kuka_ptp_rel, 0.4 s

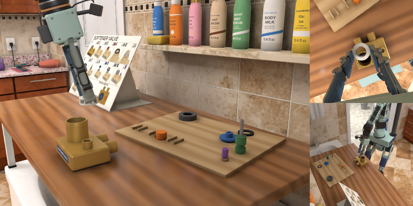R joints -47 12 -41 120 -1 39 42, 471 26 158, 22 -13 -97, -56 -83 -1, 42. Torso joints 341. Base. Camera -39 -463 302, 83 49 -25, 50 -86 -2

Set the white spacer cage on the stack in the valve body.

PTP_REL {A1 -3.78, A2 -2.28, A3 0.22, A4 3.51, A5 -3.52, A6 -1.07, A7 6.17}
GRIP(35.9)
